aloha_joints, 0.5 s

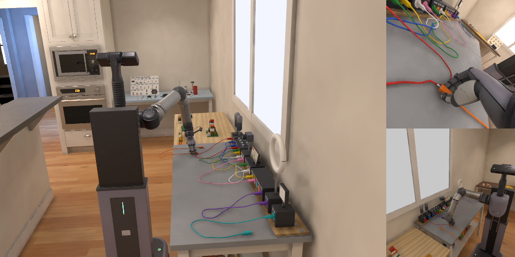R joints 123 36 -9 92 139 64 6, 324 -416 814, -1 -19 -98, -100 6 0, 12, tips 13 27 105, 18 51 105, 4 52 105, -11 49 103. Torso joints 761. Base. Camera -1635 -343 1582, 96 -3 -29, -5 -100 -4
[2.152, 0.625, -0.157, 1.604, 2.427, 1.113, 0.099, 0.14, 0.013, 0.027, 0.105, 0.018, 0.051, 0.105, 0.004, 0.052, 0.105, -0.011, 0.049, 0.103, 0.761, 0.000, 0.000, 0.000]

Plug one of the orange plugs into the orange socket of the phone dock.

[2.256, 0.619, -0.195, 1.652, 2.422, 1.154, 0.094, 0.00, 0.015, 0.048, 0.097, 0.017, 0.040, 0.101, 0.004, 0.046, 0.103, -0.011, 0.046, 0.102, 0.761, 0.000, 0.000, 0.000]
